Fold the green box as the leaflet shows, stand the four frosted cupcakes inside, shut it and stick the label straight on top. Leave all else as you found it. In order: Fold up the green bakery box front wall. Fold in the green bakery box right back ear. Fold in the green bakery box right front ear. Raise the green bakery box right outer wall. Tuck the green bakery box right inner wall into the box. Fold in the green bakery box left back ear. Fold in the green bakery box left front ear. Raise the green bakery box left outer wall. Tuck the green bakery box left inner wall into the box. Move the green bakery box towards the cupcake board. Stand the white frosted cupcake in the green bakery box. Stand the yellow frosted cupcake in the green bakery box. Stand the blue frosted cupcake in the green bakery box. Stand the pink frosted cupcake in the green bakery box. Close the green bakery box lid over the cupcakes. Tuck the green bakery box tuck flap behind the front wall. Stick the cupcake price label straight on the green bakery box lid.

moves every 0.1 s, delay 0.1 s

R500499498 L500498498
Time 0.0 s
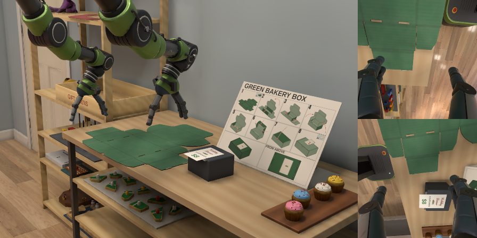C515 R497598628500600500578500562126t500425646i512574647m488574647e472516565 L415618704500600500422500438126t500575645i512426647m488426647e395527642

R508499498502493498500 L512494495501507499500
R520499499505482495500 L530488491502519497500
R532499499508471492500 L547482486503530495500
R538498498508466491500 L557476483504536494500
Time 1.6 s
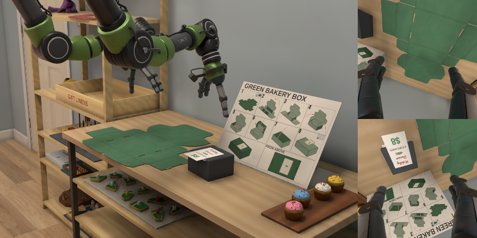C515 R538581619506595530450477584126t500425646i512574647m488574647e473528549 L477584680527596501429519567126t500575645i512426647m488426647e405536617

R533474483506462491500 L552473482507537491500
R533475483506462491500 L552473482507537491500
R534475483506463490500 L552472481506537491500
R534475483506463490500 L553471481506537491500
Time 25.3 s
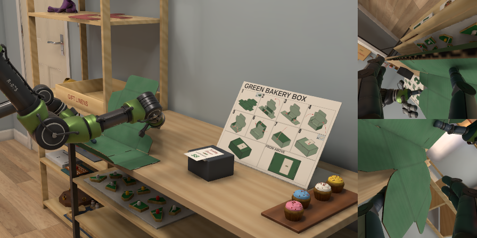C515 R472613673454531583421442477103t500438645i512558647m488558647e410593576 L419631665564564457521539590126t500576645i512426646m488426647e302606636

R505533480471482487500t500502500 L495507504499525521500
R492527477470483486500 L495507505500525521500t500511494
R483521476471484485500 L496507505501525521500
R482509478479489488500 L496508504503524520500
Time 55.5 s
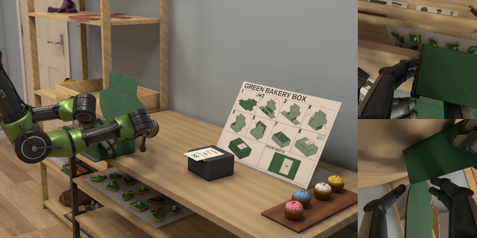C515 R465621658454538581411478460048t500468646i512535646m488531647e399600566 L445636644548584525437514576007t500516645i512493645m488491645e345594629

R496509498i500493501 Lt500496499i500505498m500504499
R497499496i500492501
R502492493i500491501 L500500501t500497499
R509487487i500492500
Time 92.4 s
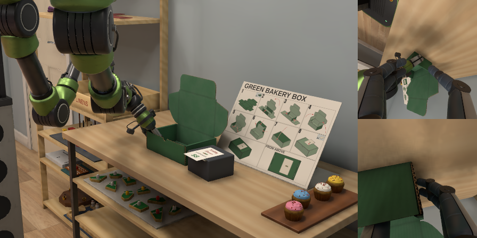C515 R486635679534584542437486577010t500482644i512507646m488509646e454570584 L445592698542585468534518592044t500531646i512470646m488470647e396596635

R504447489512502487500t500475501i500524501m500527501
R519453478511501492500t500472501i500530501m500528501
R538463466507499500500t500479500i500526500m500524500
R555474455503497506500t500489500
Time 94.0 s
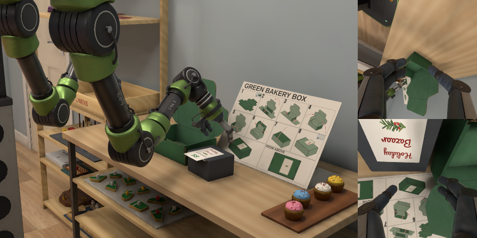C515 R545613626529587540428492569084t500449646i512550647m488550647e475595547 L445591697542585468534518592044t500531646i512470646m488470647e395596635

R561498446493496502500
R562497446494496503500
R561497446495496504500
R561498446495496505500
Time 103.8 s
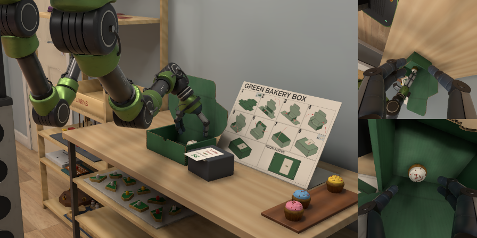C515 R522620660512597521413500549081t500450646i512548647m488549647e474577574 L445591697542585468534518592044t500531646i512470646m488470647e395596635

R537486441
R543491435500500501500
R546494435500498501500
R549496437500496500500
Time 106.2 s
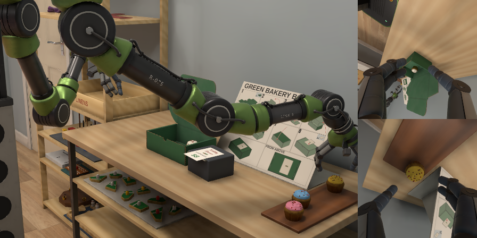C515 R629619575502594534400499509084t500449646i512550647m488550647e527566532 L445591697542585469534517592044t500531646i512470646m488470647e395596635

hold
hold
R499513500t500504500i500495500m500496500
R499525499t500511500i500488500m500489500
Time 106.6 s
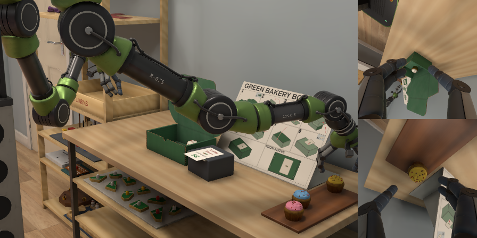C515 R630620575502594534400499509084t500449646i512550647m488550647e528565532 L445591697542585468534517592044t500531646i512470646m488470647e395596635

R498534499t500512500i500488500
R498534499t500511500i500488500m500489500
R498528499t500511500i500489500m500488500
R498519499t500502500i500498500m500498500
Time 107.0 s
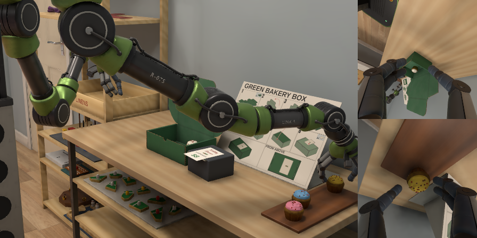C515 R630629575502594534400499509062t500460646i512538647m488540647e529563532 L445591697542585468534517592044t500531646i512470646m488470647e395596635

R499510499t500506499i500495499m500495499
Rt500501500i500499500m500499500
Rt500505499i500497499m500496499
R498499499t500502500i500498500m500497500
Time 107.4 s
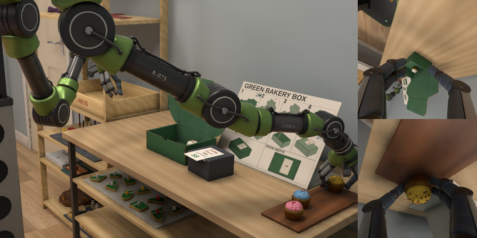C515 R630634575502594534400499509049t500467645i512532646m488534647e530561533 L445591697542585469534517592044t500531646i512470646m488470647e395596635

Rt500503500m500498500
Rt500505499i500496500m500496499
Rt500509498i500494499m500493499
R498498499t500508498
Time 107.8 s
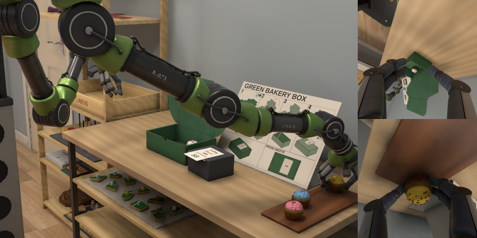C515 R630634575503594534400500509045t500469645i512531646m488532647e530561533 L445591697542585468534517592044t500531646i512470646m488470647e395596635

R498492499i500494499m500493499
R498484499t500506499m500494499
R499471499t500504500i500496500m500495500
R498463499t500503500i500498500m500497500
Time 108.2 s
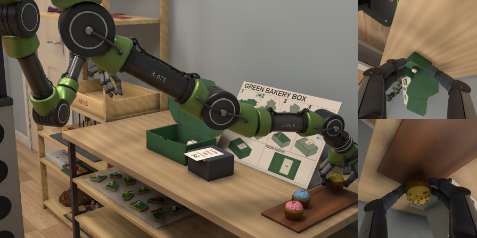C515 R630632574503594534400499509042t500471645i512529646m488531646e530562532 L445591697542585468534518592044t500531646i512470646m488470647e395596635

R499468499t500502500i500499500m500498500
Rt500501500m500499500
R498492500500500500500i500499500
R499497500t500500501i500501500
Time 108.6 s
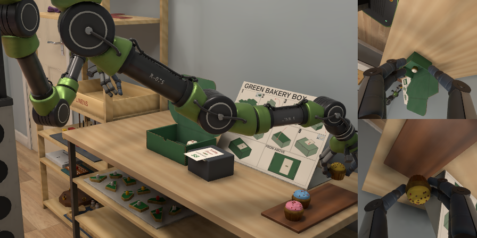C515 R630623574503594534400500509042t500471645i512529646m488531647e528565532 L445591697542585469534517592044t500531646i512470646m488470647e395596635

Rm500500499
hold
Rt500500499
hold
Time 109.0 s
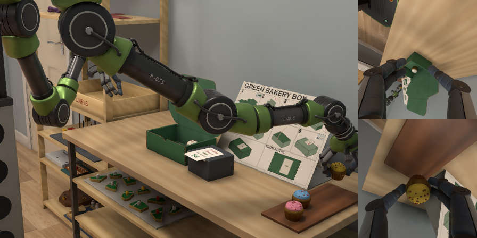C515 R630623575503594534400500509044t500470646i512530646m488531646e528565532 L445591697542585468534518592044t500531646i512470646m488470647e395596635

R498498500
Rm500499501
Rt500503500i500497500m500497501
Rt500505500i500496500m500496500
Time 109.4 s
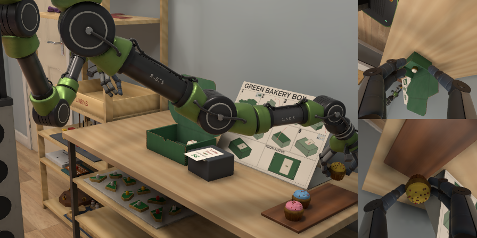C515 R630623575503594534400500509044t500469645i512530646m488531646e528565532 L445591697542585469534517592044t500531646i512470646m488470647e395596635

Rt500505499
Rt500504499
Rt500502500i500498500m500498500
R492487501500501500500t500501500m500499500
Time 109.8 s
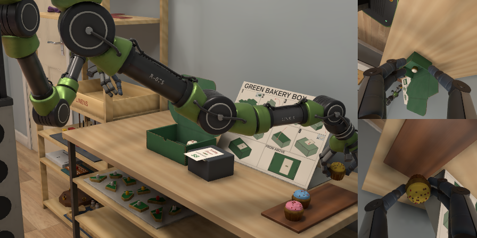C515 R630623575503594534400500509041t500471645i512529647m488530647e528565532 L445591697542585468534517592044t500531646i512470646m488470647e395596635

R480466504500503500500i500499500
R466450511500504500500t500501500
R455444520500505500500
R446453531500505500500
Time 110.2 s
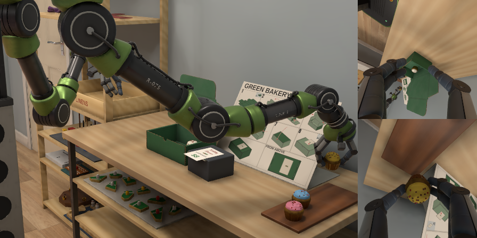C515 R624612577504594534401500512042t500470646i512529647m488530647e523571532 L445591697542585468534518592044t500531646i512470646m488470647e395596635

R442470543500505500500t500501500
R440490551500505501500
R440506555500505501500m500500499
R440515555500505501500
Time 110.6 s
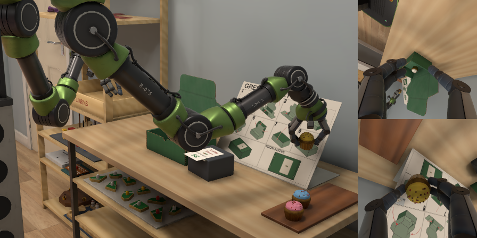C515 R606604591507594534402501518043t500470646i512529647m488530647e513579538 L445591697542585468534518592044t500531646i512470646m488470647e395596635

R439520553500505501500
R437519550500505500500
R433517546500505500500m500499501
R430511543500506500500
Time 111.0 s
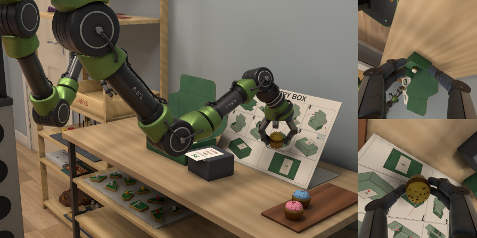C515 R586610609508594533403500524043t500470646i512529647m488530646e501585544 L445591697542585468534518592044t500531646i512470646m488470647e395596635

R427505539500507501500
R425498536500508501500
R425493534500509500500
R426489535500509500500
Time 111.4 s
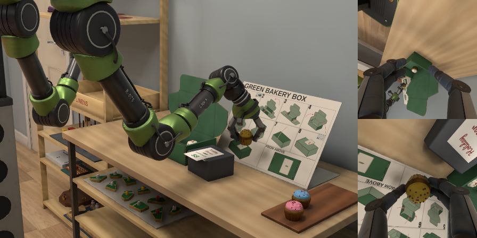C515 R562611622511594532405500532043t500470646i512529647m488530647e488590548 L445591697542585468534518592044t500531646i512470646m488470647e395596635

R427488537500509501500
R430488541500510501500
R433491547500510501500
R437495552500510500500
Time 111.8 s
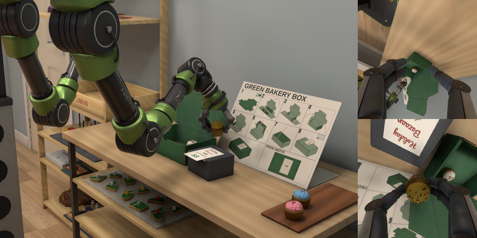C515 R539608635514594531409500542043t500470646i512529647m488530647e479591554 L445591697542585468534518592044t500531646i512470646m488470647e395596635

R442500558500509500500
R448506562500508500500
R452512565501508501500
R458519562501507501500
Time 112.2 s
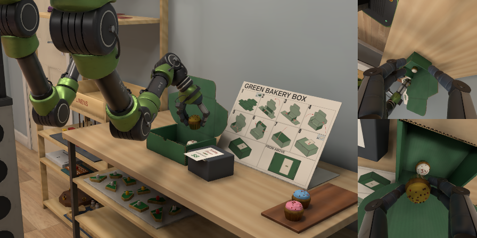C515 R521609655518594529414501551043t500470646i512529647m488530647e472584567 L445591697542585468534518592044t500531646i512470646m488470647e395596635

R465529555501506500500
R474538541501505500500
R485543524
R493544509
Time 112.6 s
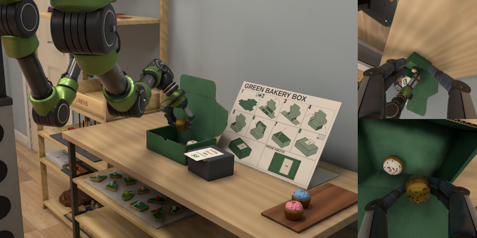C515 R510619673520594528418501557043t500470646i512529647m488530647e468571581 L445592698542585468534518592044t500531646i512470646m488470647e396596635

R498541501
R499535498
R500527498
R500519498
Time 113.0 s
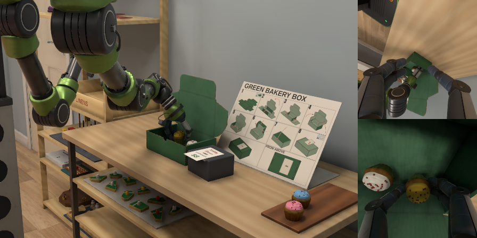C515 R509632675520594528418500558043t500470646i512529647m488530647e468567585 L445591697542585468534518592044t500531646i512470646m488470647e395596635

hold
R500504498
hold
hold
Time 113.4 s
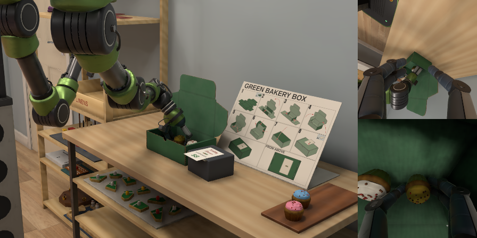C515 R509636675520594528418500558043t500470646i512529647m488530647e468566585 L445591697542585468534518592044t500531646i512470646m488470647e395596635

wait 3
R501499497
hold
hold
R500499498
hold
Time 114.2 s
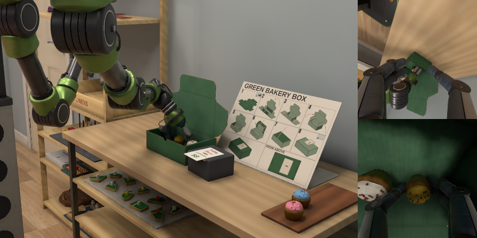C515 R509636674520594528418500558043t500470646i512529647m488530647e468566585 L445591697542585468534518592044t500531646i512470646m488470647e395596635

hold
R499499498500499500500
R499499497500498500500t500501500i500499500m500500499
R499498497t500499500i500501500m500501500
R500496498500498500500t500498500i500502500m500502500
R500488498t500496500i500504500m500504500
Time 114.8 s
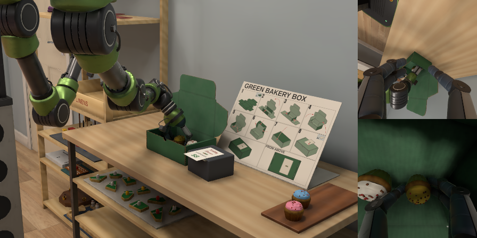C515 R509636674519594528417500556044t500470646i512529647m488531647e468567584 L445591697542585468534518592044t500531646i512470646m488470647e396596635

R500479499t500495500i500505500m500505500
R500465498t500489500i500511500m500511500
R500454498t500482500i500517500m500517500
R500449498i500515500m500514500
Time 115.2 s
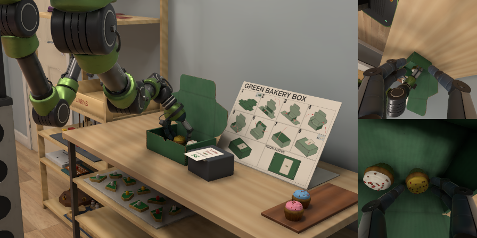C515 R509629674519594529417500556059t500462646i512537647m488538647e468569583 L445591697542585468534518592044t500531646i512470646m488470647e395596635

R502451495
R514463478499501500500
R527476458
R538487442498501500500
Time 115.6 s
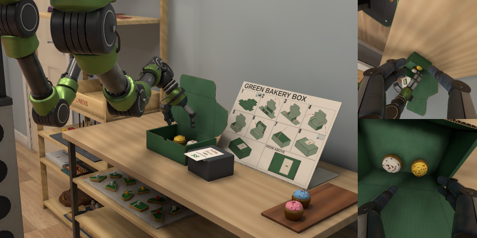C515 R511614671519594528417500556083t500449646i512549647m488549647e468571582 L445592698542585468534518592044t500531646i512470646m488470647e395596635

R542492435
R544495434498501500500
R545496434
R546498435498501501500
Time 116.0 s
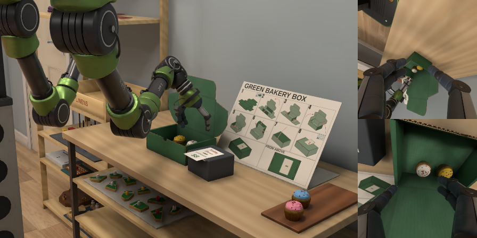C515 R525612651519594527417501557083t500449646i512549647m488550647e472583569 L445591697542585468534518592044t500531646i512470646m488470647e396596635

R547499436
R547500436498500501500
R548499437
R548498436
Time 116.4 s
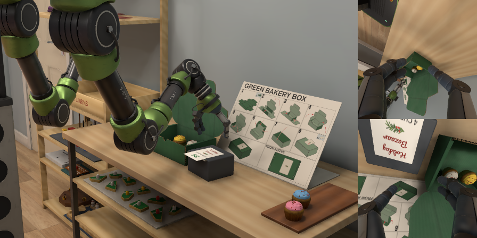C515 R540611630518595525418501557083t500449646i512549647m488550647e477590556 L445591697542585468534518592044t500531646i512470646m488470647e395596635

R548497437498500500500
R547495436
R546494436497500500500
R546494436497500499500
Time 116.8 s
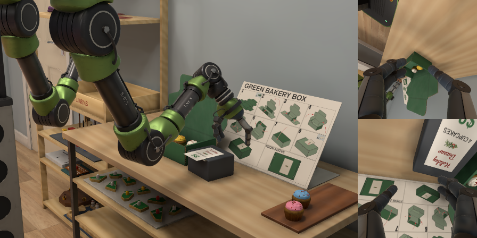C515 R554611612517596524417501556083t500449646i512549647m488550647e482594546 L445591697542585468534518592044t500531646i512470646m488470647e395596635

R545495435
R545496435498501499500
R544499434498501499500
R544503434498501500500
